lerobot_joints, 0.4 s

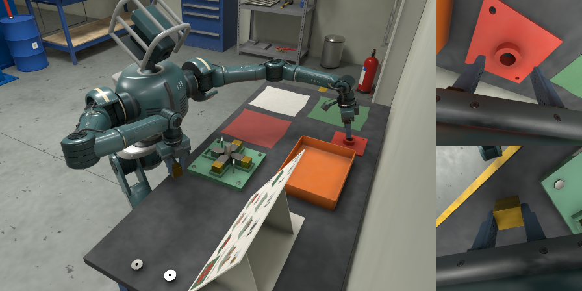R joints 105 35 -97 135 -80 83 -75, 283 -91 63, 0 0 -100, 12 99 0, 36. L joints 97 59 -97 49 -94 79 26, 561 588 68, 20 16 -97, -58 81 1, 70. Torso joints 312. Base. Camera 1071 -571 819, -61 53 -58, 66 75 -1
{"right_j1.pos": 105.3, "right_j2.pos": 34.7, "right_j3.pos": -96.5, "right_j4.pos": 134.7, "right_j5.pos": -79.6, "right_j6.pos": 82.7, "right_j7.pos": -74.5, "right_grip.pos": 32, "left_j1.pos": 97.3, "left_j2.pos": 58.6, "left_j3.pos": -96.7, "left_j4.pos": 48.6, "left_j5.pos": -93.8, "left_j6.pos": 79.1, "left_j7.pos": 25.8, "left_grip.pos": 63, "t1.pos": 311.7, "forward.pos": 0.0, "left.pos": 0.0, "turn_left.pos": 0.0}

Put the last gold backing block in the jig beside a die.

{"right_j1.pos": 108.2, "right_j2.pos": 23.3, "right_j3.pos": -91.6, "right_j4.pos": 128.4, "right_j5.pos": -73.7, "right_j6.pos": 83.9, "right_j7.pos": -78.6, "right_grip.pos": 1, "left_j1.pos": 97.2, "left_j2.pos": 58.7, "left_j3.pos": -96.7, "left_j4.pos": 48.8, "left_j5.pos": -93.9, "left_j6.pos": 79.0, "left_j7.pos": 25.9, "left_grip.pos": 63, "t1.pos": 312.5, "forward.pos": 0.0, "left.pos": 0.0, "turn_left.pos": 0.0}
